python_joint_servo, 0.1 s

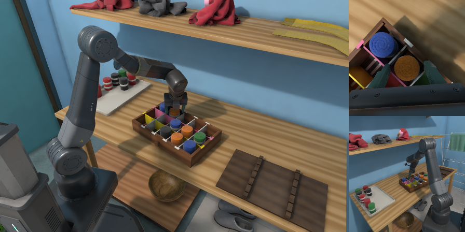R joints 35 35 80 20 56 -66, 506 -315 81, 32 12 -94, 35 -94 0, 74. Torso joints 322. Base. Camera -441 -540 768, 78 19 -60, 24 -97 1
arm.servo_j([0.617, 0.606, 1.391, 0.350, 0.969, -1.145])
arm.gripper.move(0.074)
torso.move(0.322)
base.move(0.000, 0.000, 0.000)

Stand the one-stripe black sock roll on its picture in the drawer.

arm.servo_j([0.617, 0.601, 1.388, 0.348, 0.978, -1.141])
